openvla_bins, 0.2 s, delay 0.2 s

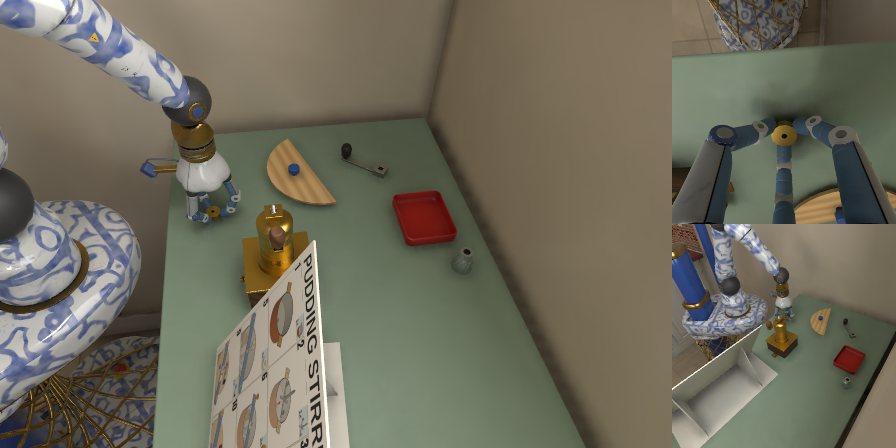R -238 -24 912, -4 65 76, 40 -69 61, 23, tips 0 -19 146, 17 10 146, -17 10 146. Base. Camera 699, 4 -66 -75

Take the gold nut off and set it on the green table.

128 128 128 128 128 128 48 128 126 128 129 129 128 127 129 128 128 128 128
